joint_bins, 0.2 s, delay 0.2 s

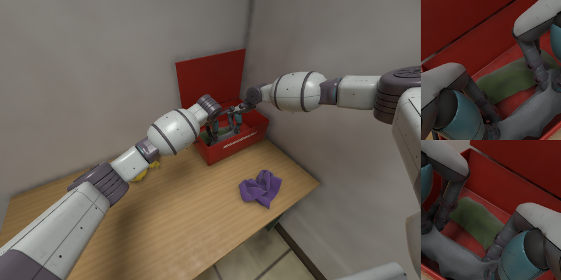R joints 96 48 -112 80 99 -41 7, 754 -290 943, -25 4 -97, 89 41 -21, 0, tips 17 46 152, 29 63 155, 7 67 153. L joints 64 8 -64 80 32 -85 70, 721 -169 943, -20 -16 -97, -97 -11 22, 0, tips 22 -46 153, 32 -63 155, 6 -63 152. Torso joints 564. Base. Head -12 45. Camera 114 -17 1546, 69 -15 -71, -21 -98 0

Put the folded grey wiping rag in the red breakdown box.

122 120 132 113 135 124 120 0 128 128 128 128 128 128 128 128 128 129 126 130 116 131 133 122 0 128 128 128 128 128 128 128 128 128 128 128 128 128 128 128
